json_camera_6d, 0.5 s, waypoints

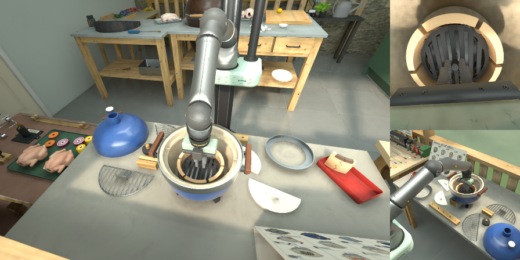R 21 124 657, 4 73 68, 97 14 -21, 15. Base. Camera 644, -4 -73 -68
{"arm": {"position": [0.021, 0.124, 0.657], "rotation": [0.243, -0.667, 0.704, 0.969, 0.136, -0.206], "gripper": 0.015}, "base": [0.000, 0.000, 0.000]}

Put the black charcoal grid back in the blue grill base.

{"arm": {"position": [0.020, 0.124, 0.658], "rotation": [0.244, -0.666, 0.705, 0.969, 0.137, -0.206], "gripper": 0.038}, "base": [0.000, 0.000, 0.000]}
